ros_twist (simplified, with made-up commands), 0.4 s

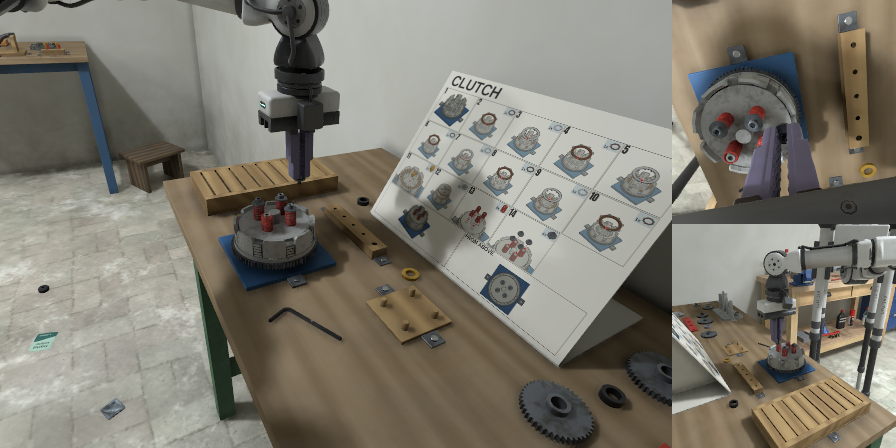R 625 -228 135, 1 0 -100, 75 -66 0, 8. Base. Camera 71 -459 392, 83 25 -51, 31 -95 5

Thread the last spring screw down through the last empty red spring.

twist: {linear: {x: -0.152, y: 0.042, z: -0.036}, angular: {x: 0.01, y: -0.01, z: 0.54}}
gripper: {position: 0.000}
cmd_vel: {linear: {x: 0.000, y: 0.000}, angular: {z: 0.000}}
